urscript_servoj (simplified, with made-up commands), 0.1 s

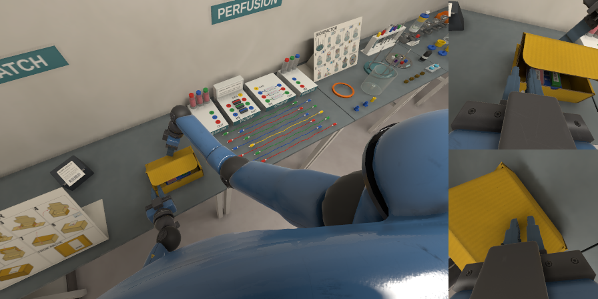R joints -20 35 58 23 -87 -47, 591 62 917, -5 40 -91, 91 -35 -20, 16. L joints -35 -29 111 -67 -44 80, 421 150 927, 92 13 -36, 15 -99 1, 16. Torso joints 758. Base. Camera 93 -23 1668, 49 -17 -86, -33 -94 0
right: servoj([-0.3448, 0.6054, 1.0049, 0.4090, -1.5174, -0.8266])
right: rq_move(211)
left: servoj([-0.6140, -0.5083, 1.9435, -1.1765, -0.7667, 1.3890])
left: rq_move(212)
set_torso([0.758])
set_base([0.000, 0.000, 0.0000])

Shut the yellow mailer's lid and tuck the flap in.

right: servoj([-0.3460, 0.6024, 1.0002, 0.4050, -1.5094, -0.8249])
left: servoj([-0.6290, -0.5102, 2.1207, -0.8089, -0.9370, 1.0259])
set_base([0.000, 0.000, 0.0003])
